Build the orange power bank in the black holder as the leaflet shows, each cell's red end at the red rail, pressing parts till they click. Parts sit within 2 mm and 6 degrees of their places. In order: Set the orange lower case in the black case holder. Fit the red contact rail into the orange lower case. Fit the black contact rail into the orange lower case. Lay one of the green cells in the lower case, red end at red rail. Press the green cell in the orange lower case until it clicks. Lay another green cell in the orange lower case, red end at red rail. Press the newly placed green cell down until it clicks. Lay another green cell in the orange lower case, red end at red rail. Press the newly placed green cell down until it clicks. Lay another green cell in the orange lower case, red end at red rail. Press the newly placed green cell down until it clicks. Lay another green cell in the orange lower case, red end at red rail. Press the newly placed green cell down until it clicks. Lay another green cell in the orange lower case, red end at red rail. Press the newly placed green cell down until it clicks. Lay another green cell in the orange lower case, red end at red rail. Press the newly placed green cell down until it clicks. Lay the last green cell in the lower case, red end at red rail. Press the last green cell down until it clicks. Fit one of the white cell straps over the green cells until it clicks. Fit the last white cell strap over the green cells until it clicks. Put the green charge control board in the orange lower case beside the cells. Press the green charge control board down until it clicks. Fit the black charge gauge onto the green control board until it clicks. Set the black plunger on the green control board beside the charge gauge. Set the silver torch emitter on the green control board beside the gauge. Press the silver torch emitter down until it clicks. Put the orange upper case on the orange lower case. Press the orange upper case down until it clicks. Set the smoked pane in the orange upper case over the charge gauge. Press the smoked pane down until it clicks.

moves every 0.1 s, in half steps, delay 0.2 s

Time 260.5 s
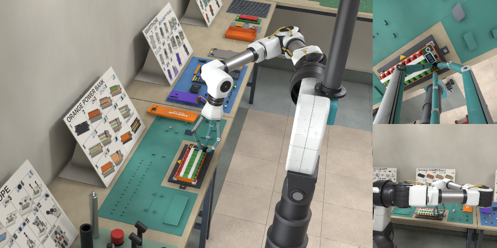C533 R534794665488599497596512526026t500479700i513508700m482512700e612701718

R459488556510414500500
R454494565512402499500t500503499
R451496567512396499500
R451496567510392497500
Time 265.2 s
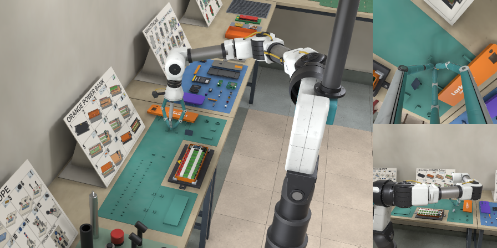C533 R502802708500600500531500595006t500490699i508504699m492505699e588707713

R502498496500572500500t500501500i499500500m501499500
Rt500499500i501500500m500501500
Rt500498500i501501500m499501500
Rt500498500i501501500m497501500
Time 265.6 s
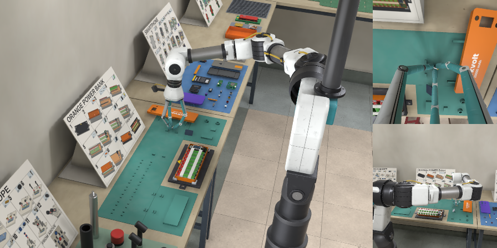C533 R502802708500600500571500571007t500490699i509504699m492505699e589708713

Rt500497500i502502500
Rt500497500i503503500m495502500
hold
Ri501501500m496502501
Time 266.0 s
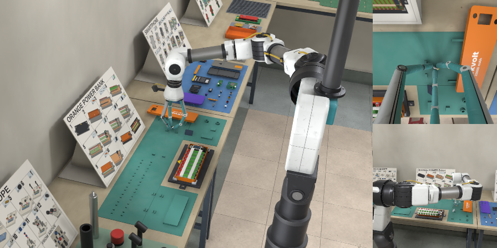C533 R502802708500600500571500570013t500486699i512506699m490506699e589708713

Rt500499500
Rm499501501
hold
R502498499
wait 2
R503486500494498505500
R504474502486496511500t500498500i502501500m496503500
R509468508471494522500t500497500i503502500
